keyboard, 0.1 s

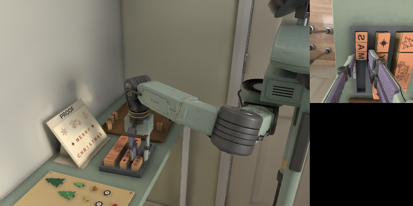R -49 589 852, 0 100 0, -96 0 27, 28. Base. Camera 633, 0 42 91, 100 0 0

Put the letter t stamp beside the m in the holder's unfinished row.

> r9 w1
